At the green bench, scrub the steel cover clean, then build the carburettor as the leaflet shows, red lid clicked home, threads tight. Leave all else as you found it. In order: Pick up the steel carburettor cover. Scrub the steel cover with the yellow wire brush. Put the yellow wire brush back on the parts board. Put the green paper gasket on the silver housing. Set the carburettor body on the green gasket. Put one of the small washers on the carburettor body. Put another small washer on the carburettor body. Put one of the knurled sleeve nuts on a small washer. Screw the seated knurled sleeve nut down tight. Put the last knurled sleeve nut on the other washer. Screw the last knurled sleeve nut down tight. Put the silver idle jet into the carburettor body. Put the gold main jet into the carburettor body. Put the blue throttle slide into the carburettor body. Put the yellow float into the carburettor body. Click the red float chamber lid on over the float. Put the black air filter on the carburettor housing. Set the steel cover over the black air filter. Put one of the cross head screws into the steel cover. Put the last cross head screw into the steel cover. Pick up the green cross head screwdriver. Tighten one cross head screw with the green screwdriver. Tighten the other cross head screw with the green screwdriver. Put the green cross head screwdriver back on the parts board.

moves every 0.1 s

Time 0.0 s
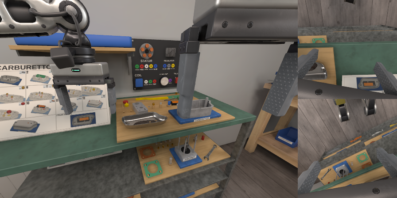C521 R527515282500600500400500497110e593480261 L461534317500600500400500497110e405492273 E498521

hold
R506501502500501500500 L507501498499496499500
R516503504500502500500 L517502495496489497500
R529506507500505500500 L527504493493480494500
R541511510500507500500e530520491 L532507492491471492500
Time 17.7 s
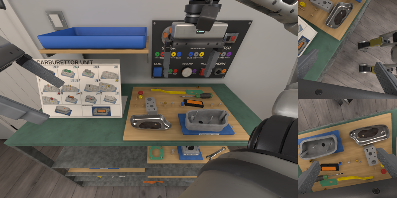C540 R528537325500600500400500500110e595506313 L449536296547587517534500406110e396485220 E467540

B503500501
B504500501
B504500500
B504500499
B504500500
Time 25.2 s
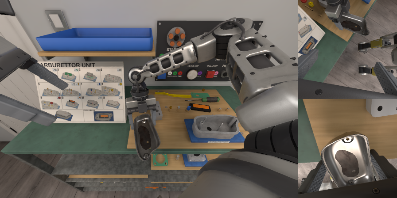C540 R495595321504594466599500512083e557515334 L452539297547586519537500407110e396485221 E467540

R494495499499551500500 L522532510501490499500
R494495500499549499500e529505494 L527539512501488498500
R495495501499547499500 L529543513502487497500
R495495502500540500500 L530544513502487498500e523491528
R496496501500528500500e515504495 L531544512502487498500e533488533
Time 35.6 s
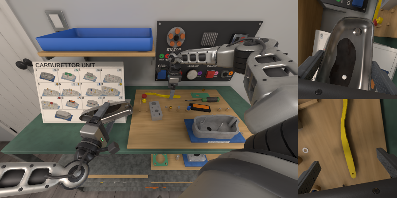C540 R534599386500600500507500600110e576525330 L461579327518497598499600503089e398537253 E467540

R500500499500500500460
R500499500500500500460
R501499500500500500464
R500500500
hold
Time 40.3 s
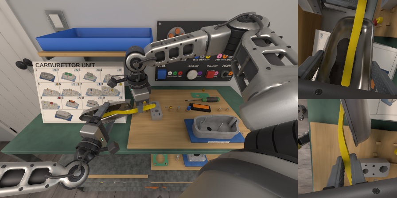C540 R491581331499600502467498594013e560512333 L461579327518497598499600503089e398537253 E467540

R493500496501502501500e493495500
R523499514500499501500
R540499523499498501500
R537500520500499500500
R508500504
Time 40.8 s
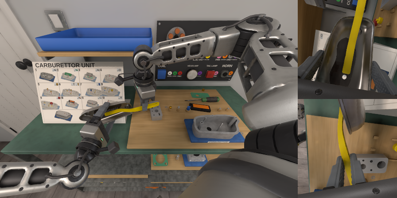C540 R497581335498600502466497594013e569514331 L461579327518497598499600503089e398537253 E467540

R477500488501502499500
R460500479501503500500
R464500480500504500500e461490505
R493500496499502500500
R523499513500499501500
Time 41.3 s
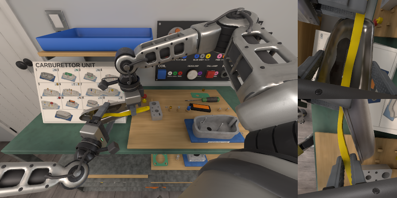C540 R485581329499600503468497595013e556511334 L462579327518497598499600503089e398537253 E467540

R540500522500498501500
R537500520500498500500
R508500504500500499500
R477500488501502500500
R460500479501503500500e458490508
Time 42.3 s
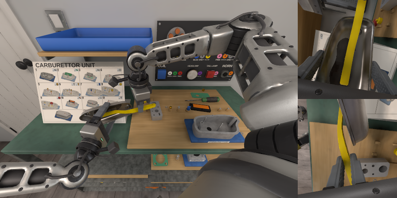C540 R493581333498600502466497594013e565513332 L461579327518497598499600503089e398537253 E467540

R507500504
R477500488500501499500
R461500479500503499500e458490508
R464500480500503500500e461491505
R492500496500501501500
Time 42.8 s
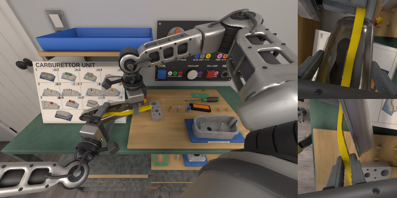C540 R487581329499600503468497595013e556511333 L461579327518497598499600503089e398537253 E467540

R523500513500499501500
R540500522500498501500
R536500519500498500500
R508499504500500499500
R477499488500502499500e475491505
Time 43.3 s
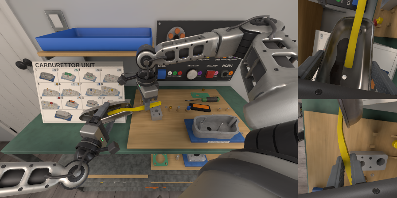C540 R496581335498600502466497594013e568514331 L461579327518497598499600503089e398537253 E467540

R460500479500503500500
R464500480
R493500496
R523500513500499500500
R539500522500498500500
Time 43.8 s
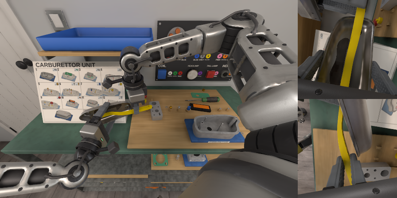C540 R489581331498600502467497594013e561512333 L462579327518497598499600503089e398537253 E467540

R536500519500498500500
R508500504501500500500
R477500487501502500500e475492505
R460500479500503500500e457489508
R464499480500503500500
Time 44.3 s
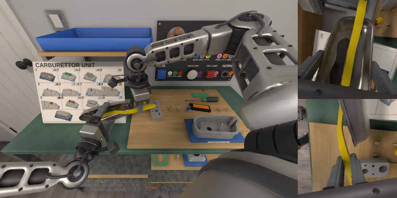C540 R489581331498600503468497595013e560511333 L461579327518497598499600503089e398537253 E467540

R493499496500501500500
R523499513500499501500
R539497521499498501500
R538494520500498500500
R523495512
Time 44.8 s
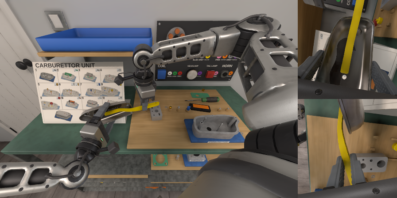C540 R495581334498600502466497594013e569514331 L461579327518497598499600503089e398537253 E467540

hold
hold
hold
R485497492500501500500
R469494483500502500500e468486506
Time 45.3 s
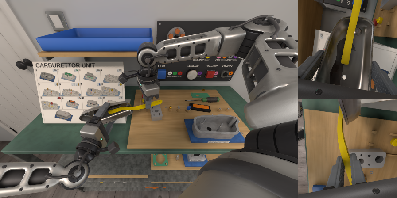C540 R499580336498600503466497594013e569513331 L461579327518497598499600503089e398537253 E467540

R459495478500503500500
R464497480500503500500
R493499496500501501500
R523500513500499501500
R540500522500498501500
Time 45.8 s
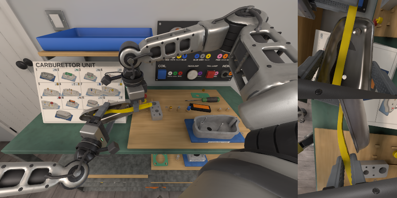C540 R487578330498600503468497595013e561510332 L462579327518497598499600503089e398537253 E467540

R536500520500498500500
R508500504
R477500488500502499500e475491505
R460500478500503499500
R464500480500503500500
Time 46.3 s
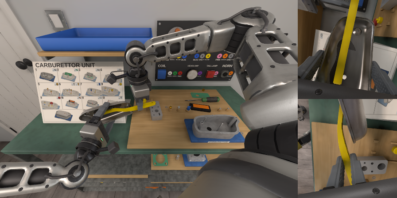C540 R489578330499600503468497595013e560510332 L461579327518497598499600503089e398537253 E467540

R493500496500501501500
R523499513500499501500
R540500522500498501500
R536500520500498500500
R507500504
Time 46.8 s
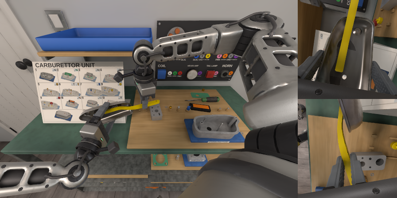C540 R495578334497600502466497594013e569513331 L461579327518497598499600503089e398537253 E467540

R477500487501502499500e475491505
R460500478501503499500e458488508
R464499480500503500500e461490505
R493500496499501501500
R523500513500498501500
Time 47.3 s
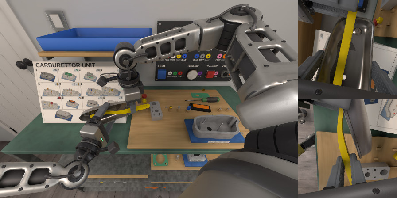C540 R484578328499600503469497595013e557509333 L461579327518497598499600503089e398537253 E467540

R540500522500498501500
R536499520500498500500
R508500504500500499500
R477500487500502499500
R460500478500503500500e459490508
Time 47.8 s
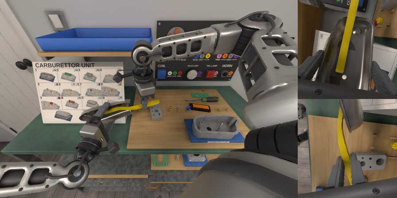C540 R493578333499600503467497594013e565512332 L461579327518497598499600503089e398537253 E467540

R463500480e461490505
R493500496
R523500513500499500500
R540500522500498500500
R536500520500498500500
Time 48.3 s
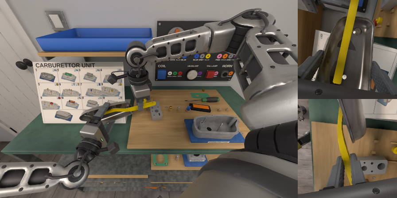C540 R493578333498600503467497594013e565511332 L461579327518497598499600503089e398537253 E467540

R508500504
R477500488501502500500
R460500478501503500500e458488507
R464499480500503500500
R493499496499501500500
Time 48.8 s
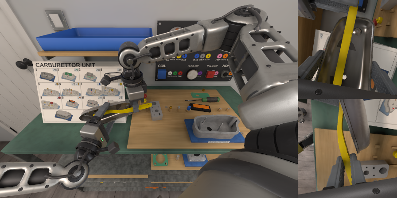C540 R485578328499600503469497595013e557509333 L461579327518497598499600503089e398537253 E467540

R523499513500498501500
R540500522500498501500
R536500519500498500500
R507500504500500499500
R477500488500502499500e475491505
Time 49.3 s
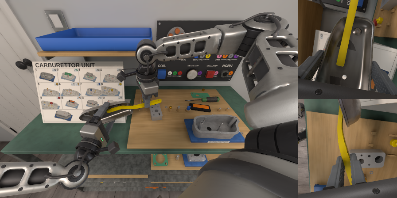C540 R498578335498600503466497594013e569512331 L461579327518497598499600503089e398537253 E467540

R460500479500503500500
R464500480500503500500
R493500496500501501500
R523500513500499501500
R539503521500498500500
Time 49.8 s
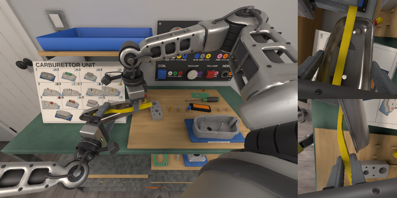C540 R489578331498600503468497595013e561510332 L462579327518497598499600503089e398537253 E467540

R537506520500498500500
R523505512
hold
hold
hold
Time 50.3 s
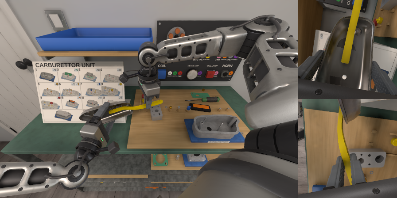C540 R499579336498600503466497594013e571514330 L461579327518497598499600503089e398537253 E467540

hold
R489496495e488492502
R477493489
R471494486501501500500
R473498485500502500500
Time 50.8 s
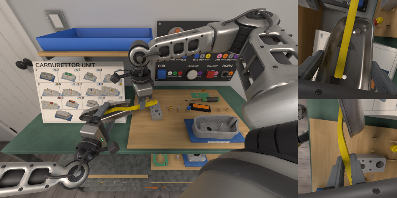C540 R491578332498600503466496594013e564510332 L461579327518497598499600503089e398537253 E467540

R474500485500503500500
R477500487
R493500496
R511500506
R521500512499499501500
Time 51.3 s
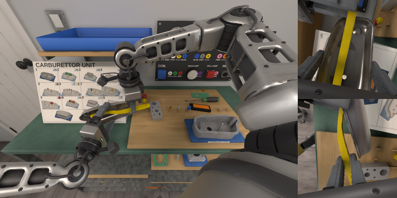C540 R485578329499600503468497595013e557510333 L462579327518497598499600503089e398537253 E467540

R519500511500499500500
R504500502
R488500493500501500500e486494501
R480500489500502500500
R482500490500502500500
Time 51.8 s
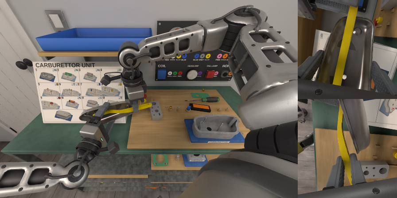C540 R485578329498600503468497595013e557509333 L461579327518497598499600503089e398537253 E467540

R496500498
R511500507500499501500
R520500512
R519500510500499500500
R504499502
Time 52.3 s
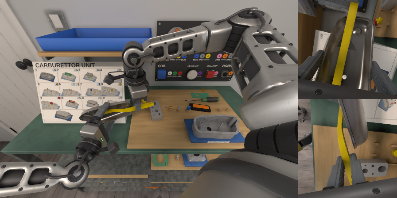C540 R489578331498600502467497594013e562511332 L461579327518497598499600503089e398537253 E467540

R488499493500501499500
R479500488500502500500
R481500490500502500500
R496500498
R512500507500500500500
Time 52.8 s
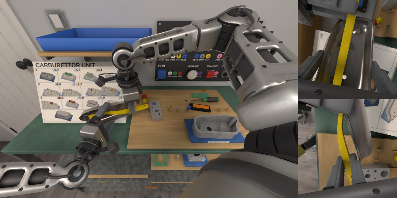C540 R483578328499600503469497595013e555510333 L462579327518497598499600503089e398537253 E467540

R521500513500499501500
R523499514500498501500e525501495
R523500513501499500500
R522500512501499499500
R521500512
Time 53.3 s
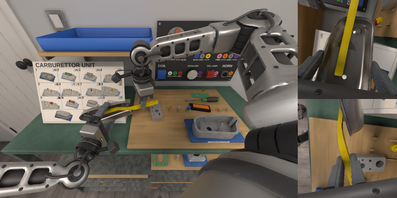C540 R495578334498600503465497594013e567511331 L461579327518497598499600503089e398537253 E467540

R518500510500499500500
R504500502
R488500494500501500500
R479500489500502500500
R480500490500502500500
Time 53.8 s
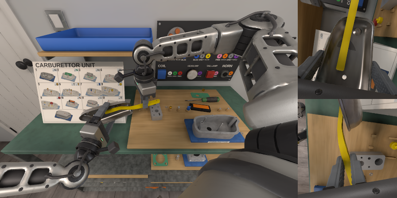C540 R495578334498600503465497594013e567512331 L461579327518497598499600503089e398537253 E467540

R496499498
R512499507500500500500
R521500511500499501500
R519500510
R504500502
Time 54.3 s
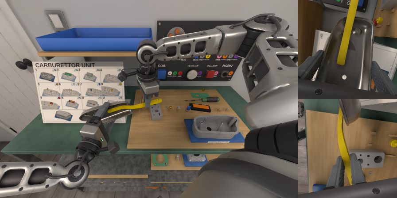C540 R499578337498600502465497593013e571513330 L461579327518497598499600503089e398537253 E467540

R488500494501501499500e486493503
R479500489501502499500e477490505
R481499490
R496500498
R512500507499500501500
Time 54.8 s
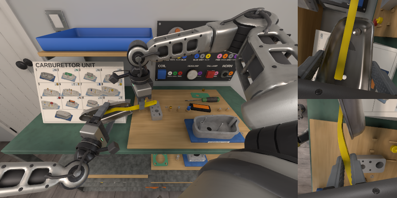C540 R492578333499600503466496594013e565511332 L461579327518497598499600503089e398537253 E467540

R521500511500499501500
R519500510500499500500
R504500502
R488500494500501500500
R479500489501502500500
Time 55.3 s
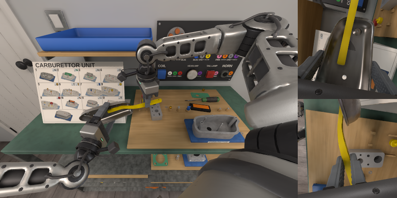C540 R498578336498600502465497593013e569512331 L461579327518497598499600503089e398537253 E467540

R481499490500502500500
R495499498
R512500507500500500500
R521500511500499500500e521502494
R519500510
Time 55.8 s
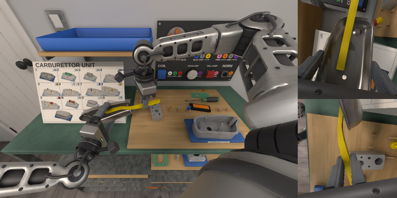C540 R497578336498600502465497594013e569512331 L461579327518497598499600503089e398537253 E467540

R503500502
R488500494501501500500
R479500489500502500500
R481500489
R496500498
